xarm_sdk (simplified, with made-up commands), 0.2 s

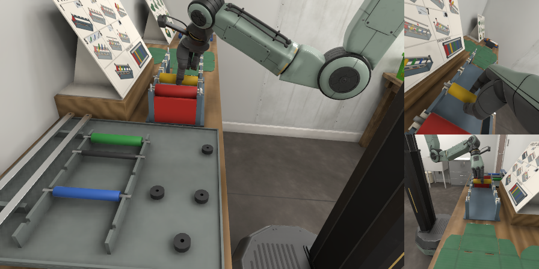R 535 -256 969, 19 0 -98, 2 -100 0, 14, tips 20 34 149, 20 79 150, 8 54 76, -14 52 68. Base. Camera 485 516 1268, -4 -83 -55, -100 0 8
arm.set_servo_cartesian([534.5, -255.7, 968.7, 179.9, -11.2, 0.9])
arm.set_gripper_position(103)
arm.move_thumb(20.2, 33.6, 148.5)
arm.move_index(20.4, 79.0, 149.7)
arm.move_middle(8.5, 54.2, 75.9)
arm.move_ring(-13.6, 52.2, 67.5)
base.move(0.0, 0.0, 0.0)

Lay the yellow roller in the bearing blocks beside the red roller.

arm.set_servo_cartesian([534.7, -255.8, 964.6, 179.9, -11.3, 0.9])
arm.set_gripper_position(4)
arm.move_thumb(21.7, 48.5, 144.5)
arm.move_index(22.3, 65.7, 146.6)
arm.move_middle(8.5, 53.8, 76.2)
arm.move_ring(-13.6, 52.3, 67.5)
